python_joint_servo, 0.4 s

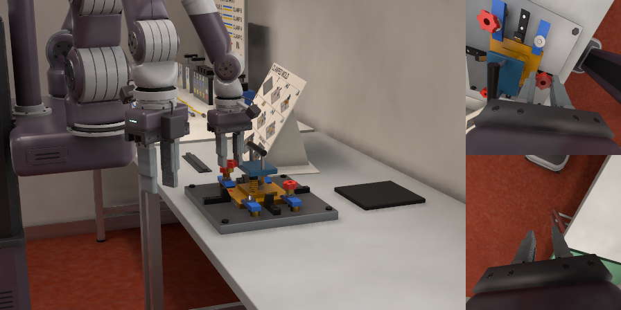R joints 81 8 13 126 0 32 -20, 108 -475 251, 0 -1 -100, 87 49 0, 34. L joints -28 27 31 97 0 25 128, 388 13 135, 0 0 -100, -99 -16 0, 31. Torso joints 819. Base. Camera -137 -1584 592, 31 92 -26, 95 -32 -1
right.servo_j([1.405, 0.142, 0.229, 2.202, 0.001, 0.560, -0.351])
right.gripper.move(0.034)
left.servo_j([-0.492, 0.466, 0.545, 1.691, -0.008, 0.441, 2.231])
left.gripper.move(0.031)
torso.move(0.819)
base.move(0.000, 0.000, 0.000)

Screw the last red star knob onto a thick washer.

right.servo_j([1.406, 0.150, 0.213, 2.214, 0.001, 0.558, -0.352])
left.servo_j([-0.566, 0.626, 0.504, 1.466, 0.008, 0.541, 2.848])
left.gripper.move(0.000)
